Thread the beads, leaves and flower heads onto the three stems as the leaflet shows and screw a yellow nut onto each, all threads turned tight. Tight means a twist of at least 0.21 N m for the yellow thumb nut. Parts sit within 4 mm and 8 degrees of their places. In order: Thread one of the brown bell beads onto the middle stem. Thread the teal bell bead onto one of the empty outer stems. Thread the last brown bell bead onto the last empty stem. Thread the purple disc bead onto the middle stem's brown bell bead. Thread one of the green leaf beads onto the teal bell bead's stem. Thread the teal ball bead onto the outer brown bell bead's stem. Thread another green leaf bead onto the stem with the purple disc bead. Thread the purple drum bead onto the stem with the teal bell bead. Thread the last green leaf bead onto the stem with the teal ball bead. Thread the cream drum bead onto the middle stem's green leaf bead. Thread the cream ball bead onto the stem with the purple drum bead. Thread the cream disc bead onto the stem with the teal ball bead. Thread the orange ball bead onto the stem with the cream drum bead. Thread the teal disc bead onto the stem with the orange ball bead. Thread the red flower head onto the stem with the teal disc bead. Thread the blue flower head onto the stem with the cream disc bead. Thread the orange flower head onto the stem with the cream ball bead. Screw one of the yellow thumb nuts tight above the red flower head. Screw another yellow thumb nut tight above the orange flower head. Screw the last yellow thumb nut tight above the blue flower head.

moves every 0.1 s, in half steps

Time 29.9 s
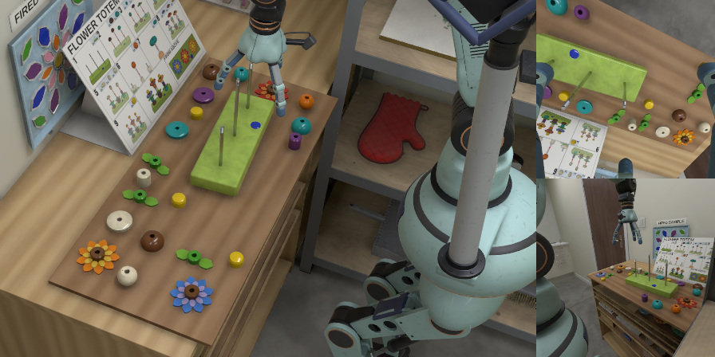C548 R515772556499600500452500413142t500418647i571541647m429541647e594677540

hold
B503503500
B511510500
B521518500
B529524500
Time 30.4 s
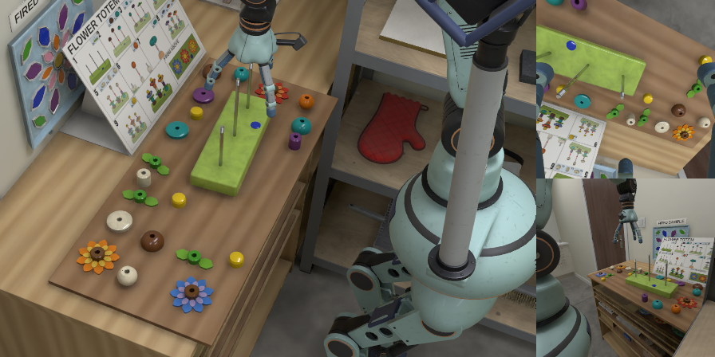C548 R508772554499600500452500413142t500418647i571541647m429541647e589677538

B531527500
B529525500
B522519500
B511509500
hold
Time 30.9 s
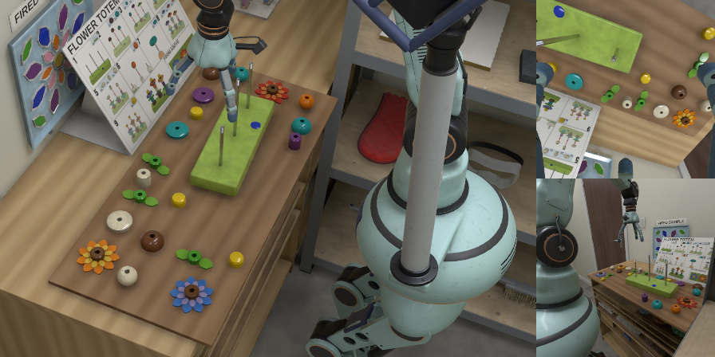C548 R492773551500600500452500413142t500418647i571541647m429541647e571677535

hold
hold
hold
hold
hold
